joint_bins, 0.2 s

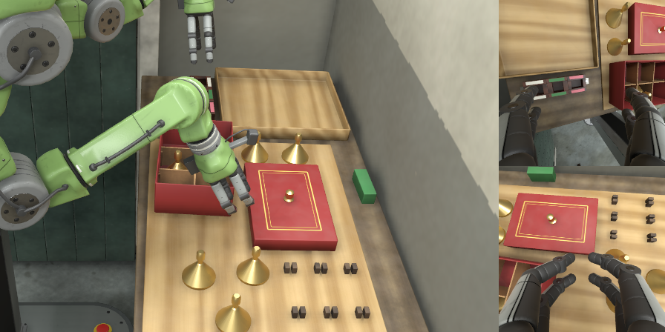R joints -24 -45 60 101 138 107 -108, 428 -77 905, 47 6 -88, 12 -99 -1, 18, tips 19 -17 146, 18 17 147, -18 18 147, -18 -18 146. L joints 46 -31 94 50 125 164 152, 378 396 959, 14 -28 -95, -12 -96 27, 126, tips 18 74 147, 18 -74 147, -18 -74 147, -18 74 147. Torso joints 710. Base. Camera 262 -1077 1762, 14 78 -61, 99 -9 11

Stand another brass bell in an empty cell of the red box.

158 133 127 124 139 124 112 38 128 128 128 128 128 128 128 128 128 128 128 128 128 128 128 128 128 128 128 255 128 128 128 128 128 128 128 128 128 128 128 128 128 128 128 128
